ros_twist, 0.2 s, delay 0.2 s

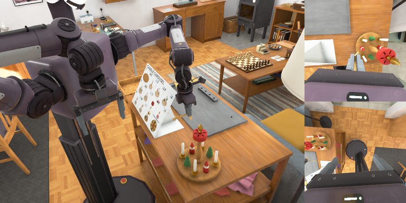R 292 -164 1243, 0 0 -100, -50 -87 0, 110. L 412 243 1016, 11 5 -99, 69 -73 4, 7. Base. Camera 690 -514 1651, -43 70 -57, 88 47 -9

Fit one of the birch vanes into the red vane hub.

right_twist: {linear: {x: 0.000, y: -0.004, z: 0.000}, angular: {x: 0.00, y: 0.00, z: 0.00}}
right_gripper: {position: 0.110}
left_twist: {linear: {x: 0.061, y: -0.161, z: 0.039}, angular: {x: 0.08, y: -0.24, z: -0.46}}
left_gripper: {position: 0.005}
cmd_vel: {linear: {x: 0.000, y: 0.000}, angular: {z: 0.00}}
